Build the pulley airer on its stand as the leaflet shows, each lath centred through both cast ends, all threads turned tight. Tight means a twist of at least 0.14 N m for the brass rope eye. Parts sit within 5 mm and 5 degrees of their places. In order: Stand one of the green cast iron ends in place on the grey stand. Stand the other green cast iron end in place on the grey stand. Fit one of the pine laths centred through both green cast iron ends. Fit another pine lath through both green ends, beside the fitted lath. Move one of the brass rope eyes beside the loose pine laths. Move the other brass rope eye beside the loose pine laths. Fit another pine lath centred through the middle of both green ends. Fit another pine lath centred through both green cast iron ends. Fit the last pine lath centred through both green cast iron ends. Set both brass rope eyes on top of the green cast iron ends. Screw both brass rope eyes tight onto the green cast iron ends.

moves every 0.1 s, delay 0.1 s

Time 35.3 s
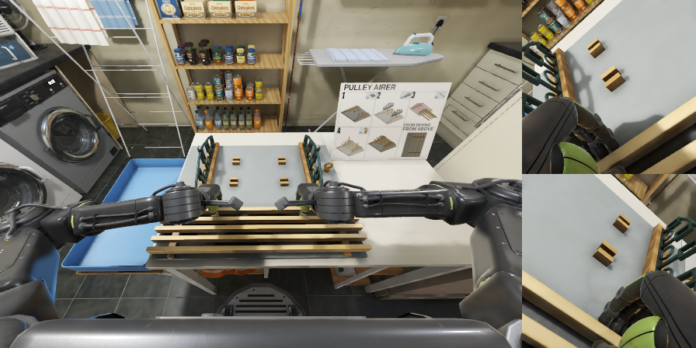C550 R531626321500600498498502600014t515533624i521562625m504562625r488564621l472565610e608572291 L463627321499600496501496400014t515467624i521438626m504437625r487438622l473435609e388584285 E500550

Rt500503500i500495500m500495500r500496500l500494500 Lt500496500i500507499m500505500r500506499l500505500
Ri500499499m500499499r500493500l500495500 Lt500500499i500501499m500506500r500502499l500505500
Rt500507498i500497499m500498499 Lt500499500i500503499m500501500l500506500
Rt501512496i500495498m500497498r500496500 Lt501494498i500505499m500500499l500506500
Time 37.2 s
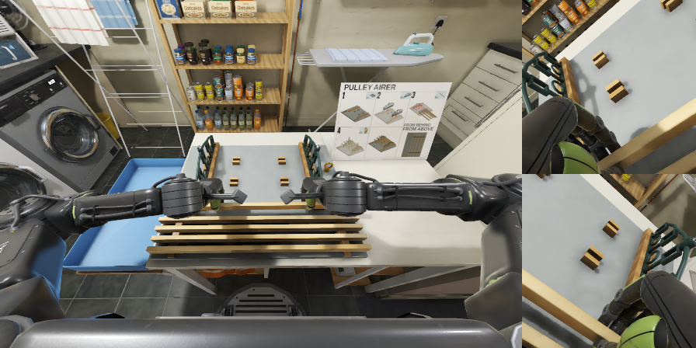C550 R537615321502600498498502600009t515535625i521559625m504559626r487558622l472556610e615564286 L469618321502600497501497400009t515465624i522442626m504441625r487442622l473446609e396582293 E500550

R547468503500500495500 L548478503500500496500e545497534
R544468508500501495500 L545479509500500495500e539484531
R537469516500501496500 L538480517500500495500e531482524
R525470531500500496500 L526481530500500495500e521486515
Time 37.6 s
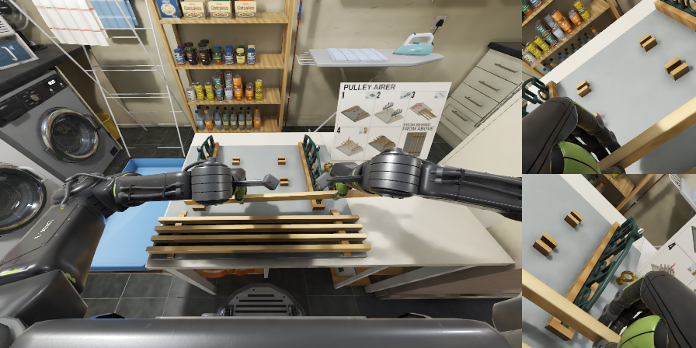C550 R555602324509600498498502600009t515535625i521559625m504559626r488558622l472556610e624556272 L488609324508600497501497400009t515465624i522442626m504441625r487442622l473446609e411578306 E500550

R515472544500500496500 L516481543501500495500e512488509
R507473553500500496500e486489526 L509482552501500496500e504493505
R504475556501500496500e482489530 L505483556500500496500e508489506
R502480557501500497500e479492532 L503486558500499496500e510487507
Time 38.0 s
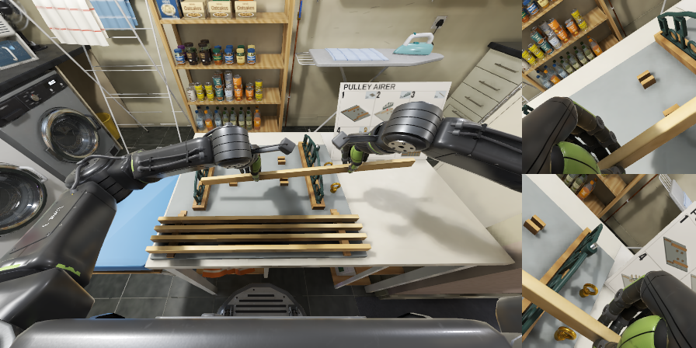C550 R563591344514599498498503600009t515535625i521559625m504559626r488558622l472556610e619551280 L496602343513599496501496400009t515465624i522442625m504441625r487442622l473446609e416573310 E500550

R501486557501501498500e477495531 L502489558
R500493558 L500495558
R498501558 L498501558
R496511556 L496509556
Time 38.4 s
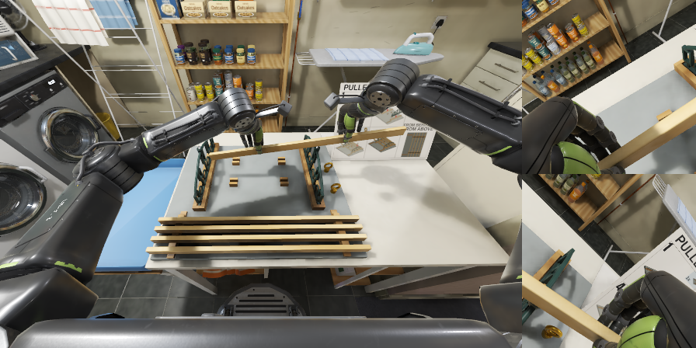C550 R564586369516599497498503600009t515535625i521559625m504559626r488558622l472556610e609550294 L497599368516599496501495400009t515465624i522442625m504441625r487442622l473446609e423569313 E500550

R494518552501500500500 L494515552502500500500
R493522548 L493519548
R493523543e466507523 L493520544502500501500
R493521534502500501500 L493518534
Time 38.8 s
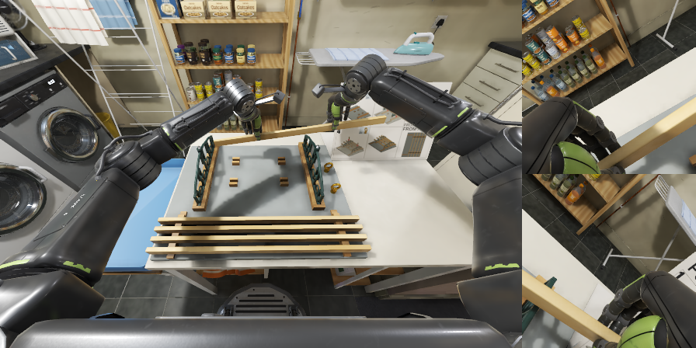C550 R562594391516599497498504600009t515535625i521559625m504559626r488558622l472556610e595553304 L495606390516599496501496400009t515465624i522442625m504441625r487442622l473446609e434569314 E500550

R493517524 L493515524
R494512512 L494510512
R495507503 L496506504
R496503499 L497503500
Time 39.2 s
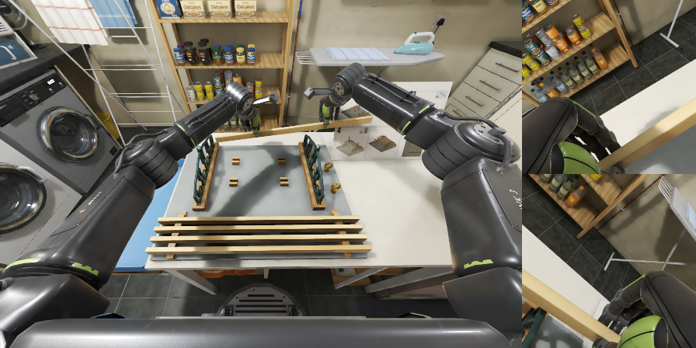C550 R560600400515599498498503600009t515535625i521559625m504559626r488558622l472556610e588555307 L493612399515599497501497400009t515465624i522442625m504441625r487442622l473446609e439569314 E500550

hold
hold
hold
R496499499 L497499498
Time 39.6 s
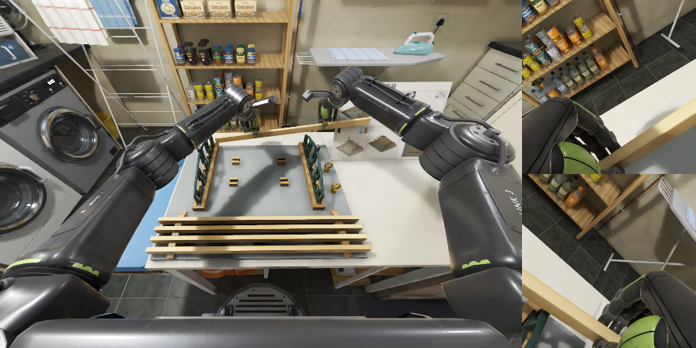C550 R559601400515599498498502600009t515535625i521559625m504559626r488558622l472556610e588556308 L492613400515599497501497400009t515465624i522442625m504441625r487442622l473446609e439570315 E500550

R494499498 L494499497
R492499498 L492499497
R492499498 L492499497
R493499499 L493499498
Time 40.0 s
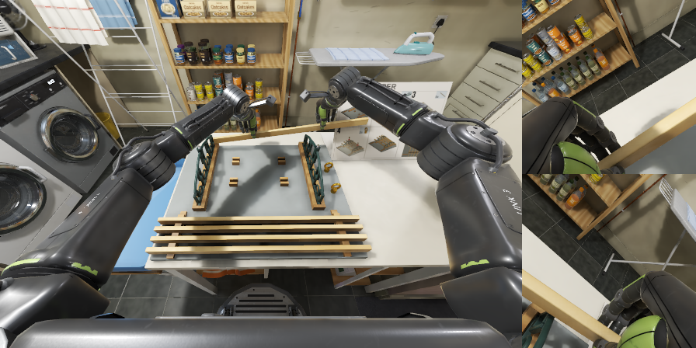C550 R557601400515599498498502600009t515535625i521559625m504559626r488558622l472556610e587556308 L490613399515599498501497400009t515465624i522442625m504441625r487442622l473446609e436570314 E500550

R494499499 L494499499
R494498499 L495498499
R494498498 L495498498e498497501
R493499498t502514495i499496499m500497499r500496498 L494499498e497496501
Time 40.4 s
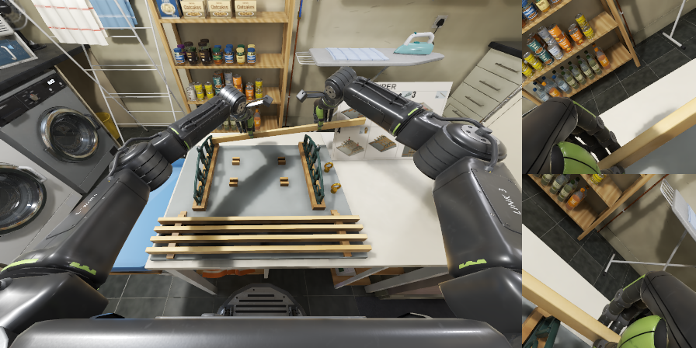C550 R555602400515599498498502600009t515535625i521559625m504559626r488558622l472556610e586556309 L488613399515599497501497400009t515465624i522442625m504441625r487442622l473446609e434570314 E500550

R493500498 L493500498e498499501
R494500499 Lt502486496i499508498l501501500
L498499498
hold
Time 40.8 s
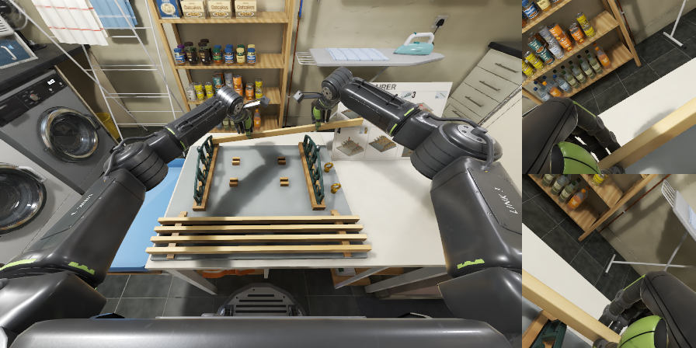C550 R553602400515599498498502600009t515535624i521559625m504559626r487558622l472556610e585556309 L486613399515599498501497400009t515465625i521442626m504441625r487442622l473446609e433570314 E500550

hold
R497499498 L497499499t502489497i499506498m500502500r500502499
R494499498 L494500499t501496499i500502499m500501500r500501500
R492499498 L492500499t500501500i500499500m500499500r500499500l500499500
R492499499 L492498498t500503500i500497500m500497500r500497500l500498500
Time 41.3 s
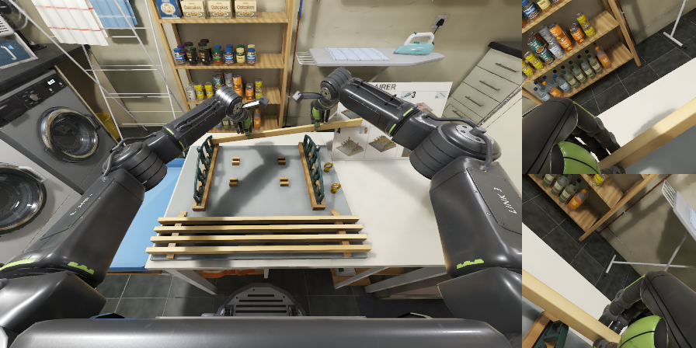C550 R552602400515599498498502600009t515535624i521559625m504559626r487558622l472556610e584556310 L485614399515599498501497400010t515466625i521442626m504441625r487441622l473446609e432571314 E500550

R492500499 L495489498t500505500i500495500m500495500r500496500l500494500
R492500499 L498478498t500506500i500492500m500493500r500493500l499489500
R486501498 L500472499t500504500i500495500m500496500l500490500
R477502498 L499474497t500499500i500500499m500501500r500499499l500494500
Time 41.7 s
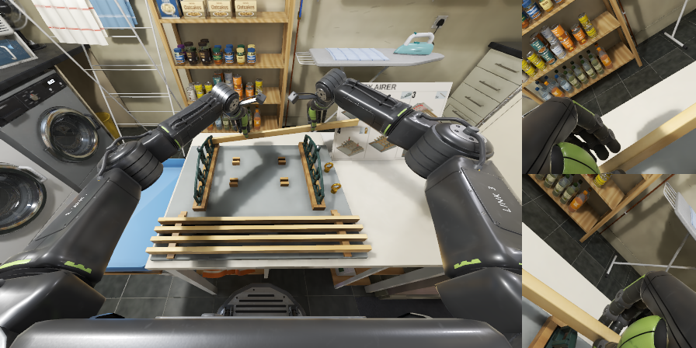C550 R548603400515599498498502600009t515535624i521559625m504559626r487558621l472556610e582557311 L483608399515599497501497400022t515472625i521435626m504435625r487436622l473438609e431568314 E500550

R462504498 L497483491499500501500l500498500
R450506498499501499500 L494494482m500502500
R443507498e453501511 L491499468500500502500i500501500
R442506498e451501508 L487500456500500503500
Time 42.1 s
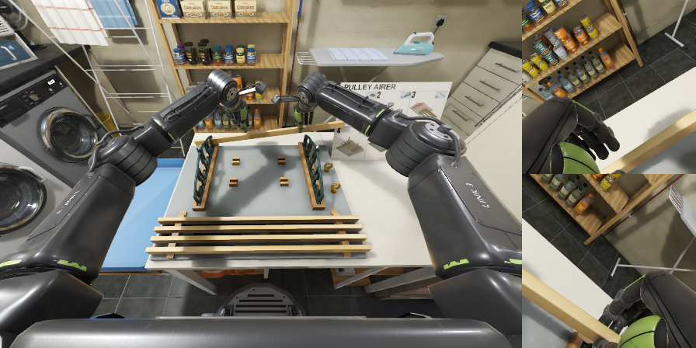C550 R531606400515599497498503600009t515535624i521559625m504559626r487558621l472556610e567558315 L482603394514599497501497400018t515470625i521436625m504437625r487436621l473434609e423568312 E500550

R443505498e448502505 L486499447500500504500
R445507498e443502502 L486499443499500504500e464504485
R448508498500500501500 L486500441499500504500e467503484
R455509498500500503500 L486500441499500504500e471502484
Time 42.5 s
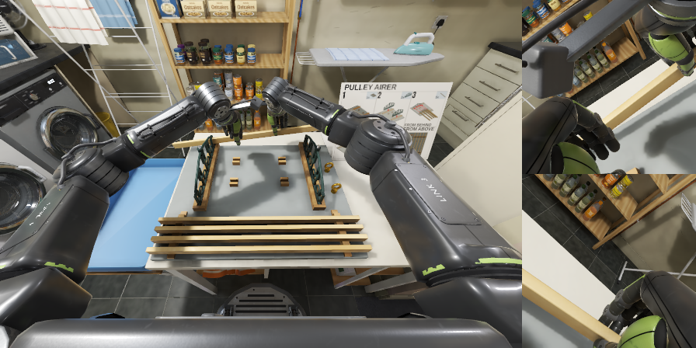C550 R507609400515599497498504600009t515535624i521559625m504559626r487558621l472556610e546558316 L476602372508600498502498400018t515470625i521437625m504437625r487436621l473434609e408570306 E500550

R471513498500501505500 L486500441498500504500e474502484
R489514499501501507500 L487500442498500504500e477500485
R502514499501500508500 L488503445499500504500
R507512499500500508500 L488507448499501504500
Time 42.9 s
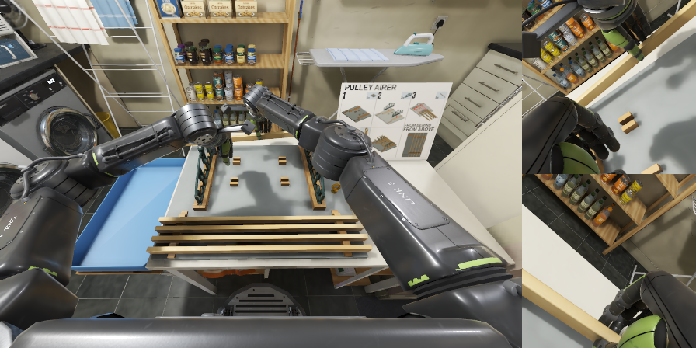C550 R496614400509600496498504600009t515535624i521559625m504559626r487558621l472556610e539561315 L471603351504600497502497400018t515470625i521437625m504437625r487436621l473434609e400570301 E500550

R507508499500501506500 L487513457
R505504498 L487518466499500502500
R504500498500500501500 L490517477
L494512486
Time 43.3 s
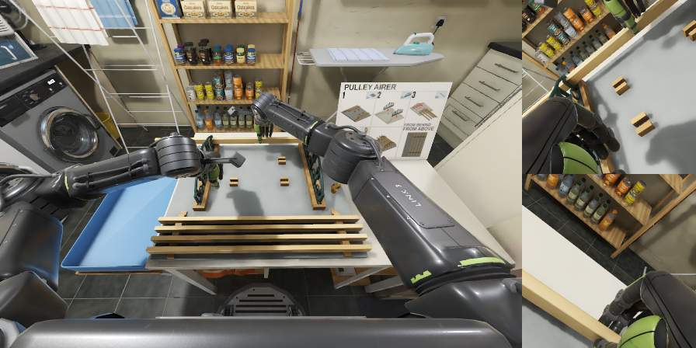C550 R498618400501600497498503600009t515535624i521559625m504559626r487558621l472556610e545564315 L464609331500600497502497400018t515470625i521437625m504437625r487436621l473434609e390574292 E500550

R502499499 L498505494499500500500
hold
L501499499
L501499499
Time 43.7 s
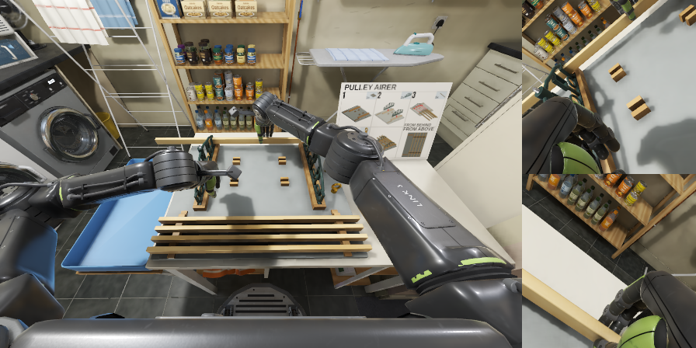C550 R498618400500600496498504600009t515535624i521559625m504559626r487558621l472556610e545564315 L463611329500600496502496400018t515470625i521437625m504437625r487436621l473434609e389575291 E500550

hold
hold
R502498498 L502499499
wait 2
Rt501513496m501496498
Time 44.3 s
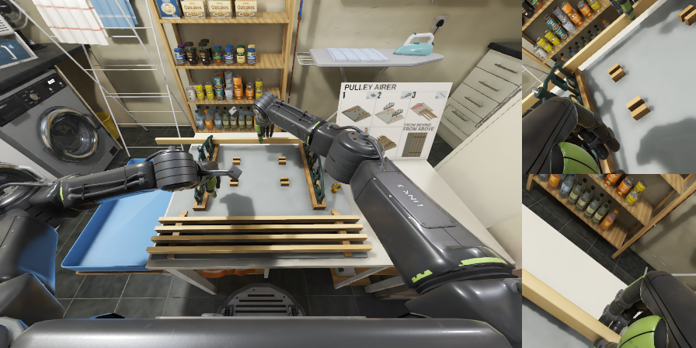C550 R498618400501600496498504600009t515535624i521559625m504559625r487558621l472556610e546564315 L463611329500600496502496400018t515470625i521437625m504437625r487436621l473434609e390575291 E500550

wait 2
R505499499
R508499499
R508499499
R506498498
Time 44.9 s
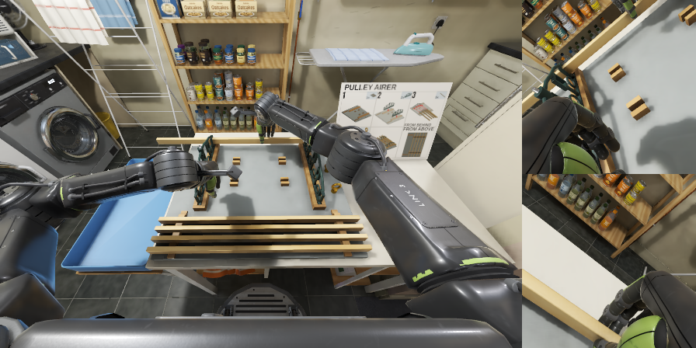C550 R500618400501600496498504600009t515535624i521559625m504559625r487558621l472556610e547564315 L463611329500600496502496400018t515470625i521437625m504437625r487436621l473434609e390575291 E500550

R506498498
R506499499
R506499499
R507499499
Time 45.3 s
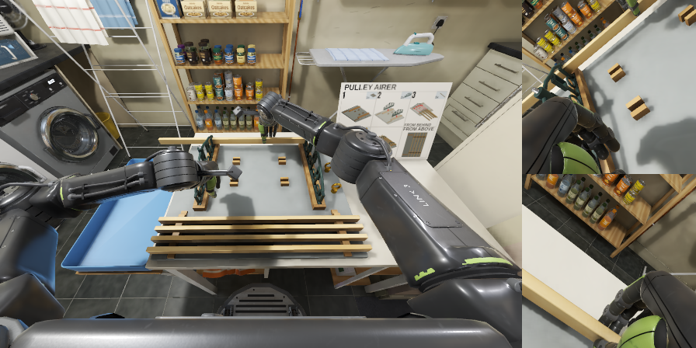C550 R502618400501600496498504600009t515535624i521559625m504559625r487558621l472556610e550564316 L463611329500600496502496400018t515470625i521437625m504437625r487436621l473434609e389575291 E500550

R509499498
R509499498
hold
R503498499
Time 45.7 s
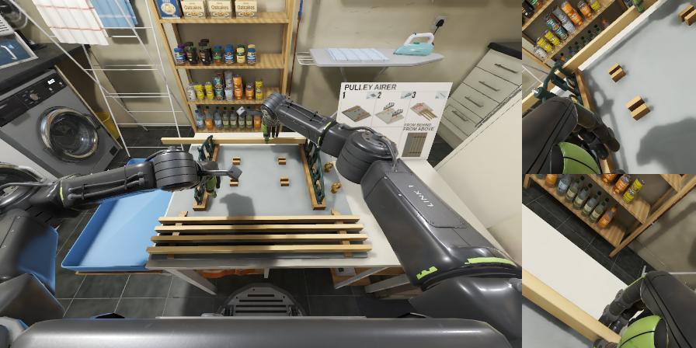C550 R505618400501600496498504600009t515535624i521559625m504559625r487558621l472556610e553565316 L463611329500600496502496400018t515470625i521437625m504437625r487436621l473434609e389575291 E500550

hold
hold
R511499499
R524499499
R538499499
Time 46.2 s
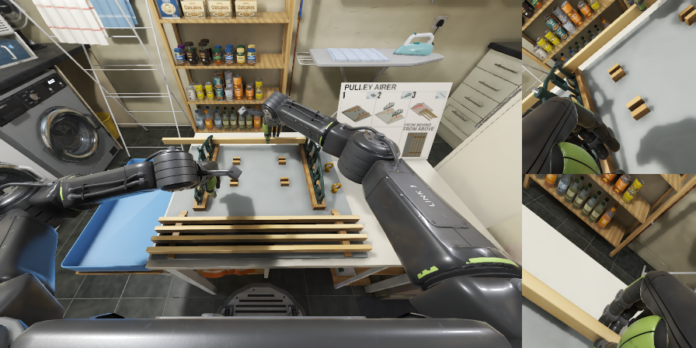C550 R508618400501600496498504600009t515535624i521559625m504559625r487558621l472556610e558565316 L463611329500600496502496400018t515470625i521437625m504437625r487436621l473434609e390575291 E500550

R545499499 L502498499
R544499499e533500494
R536499499e525499495
R524499499m500497499e515499497
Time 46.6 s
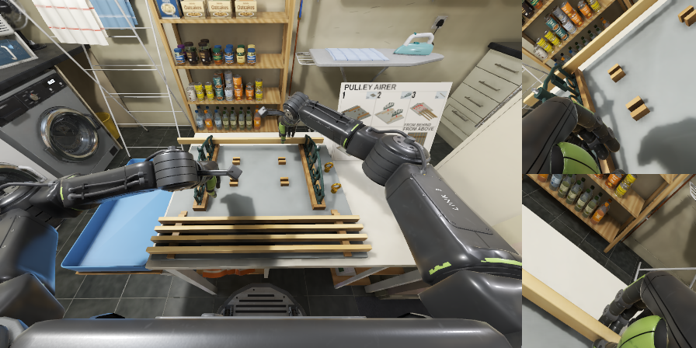C550 R525619400500600497498503600009t515535624i521559625m504559625r487558621l472556610e571566313 L463611329500600496502496400018t515470625i521437625m504437625r487436621l473434609e389575291 E500550

R513499499500500500500t500510497i500497499m500498499r501497499e508499498
Rt500503499i500499500m500499500r500499500
Rt500499500i500501500m500501500r500501500l500501500
Rt500497500i500503500m500503500r500503500l500504500
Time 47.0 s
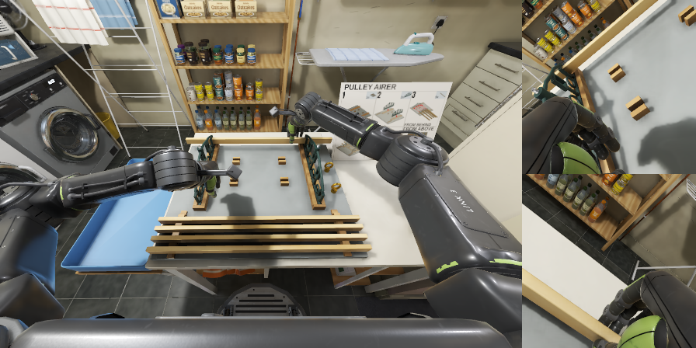C550 R530618400500600497497503600010t515534625i521559625m504559626r487559622l472556610e574565313 L463611329500600496502496400018t515470625i521437625m504437625r487436621l473434609e389575291 E500550

Rt500495500i500505500m500505500r500504499l500506500
Rt500494500i500506500m500505500r500506500l500507500
Rt500496500i500503500l500507500
Rt500499500l500506500
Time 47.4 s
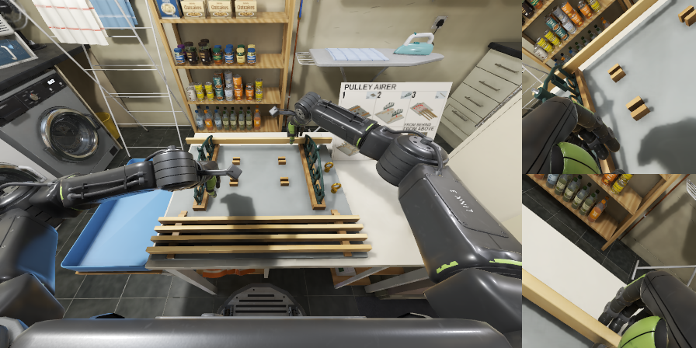C550 R530618400500600497498503600021t515529625i521565625m504564626r487564621l472562610e574565313 L463611329500600496502496400018t515470625i521437625m504437625r487436621l473434609e389575291 E500550

hold
hold
R501497499
R501490499
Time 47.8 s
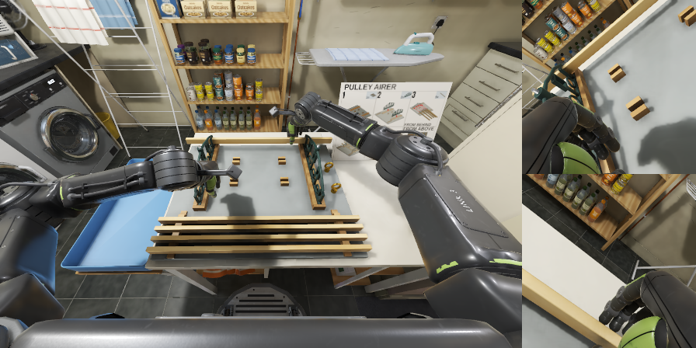C550 R530618400500600497498504600022t515529625i521565625m504565626r487565621l472567610e574565313 L463611329500600496502496400018t515470625i521437625m504437625r487436621l473434609e389575291 E500550

R501482499
R501479498
R501480497t500502500m500499500r500499500l500499500
R500486490i500498500m500498500
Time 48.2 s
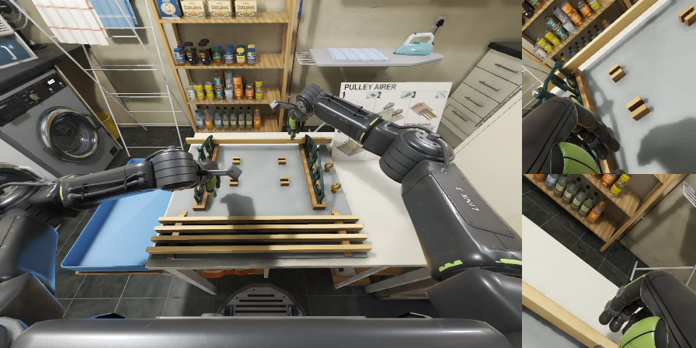C550 R530611400501600497498503600021t515529625i521565625m504565626r487565621l472567610e575562313 L463611329500600496502496400018t515470625i521437625m504437625r487436621l473434609e389575291 E500550

R500493479
R501497463r500499500
R502496449
R502495440e538500482
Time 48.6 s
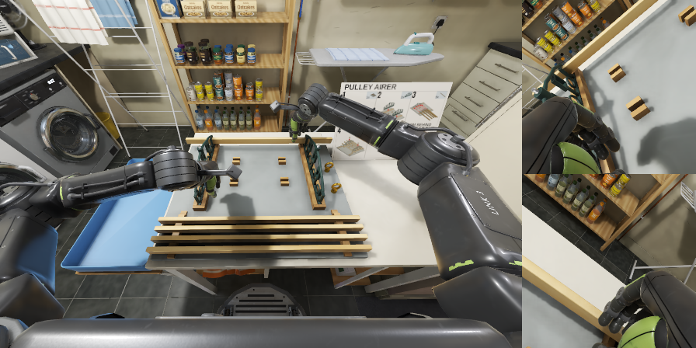C550 R530609385501600497498503600018t515531625i521563625m504563626r487564621l472566610e587562308 L463611329500600496502496400018t515470625i521437625m504437625r487436621l473434609e389575291 E500550

R501494436500500501500e534497482
R501495435e531498481
R501496435e526500482
R500496436e521500484
